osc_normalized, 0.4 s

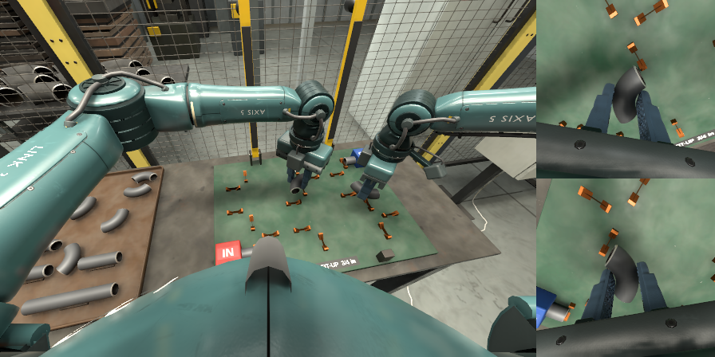R 410 -240 79, -1 1 -100, -82 57 1, 28. L 438 -76 81, -1 1 -100, -56 -83 0, 28. Base. Head 0 49. Camera 107 -1 469, 66 0 -75, 0 -100 0

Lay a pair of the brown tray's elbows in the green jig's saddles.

[0.028, -0.012, -0.124, 0.001, 0.000, -0.014, 0.98, 0.025, -0.003, -0.132, 0.000, 0.000, 0.000, 0.99, 0.000, 0.003, 0.001, 0.000, 0.000]
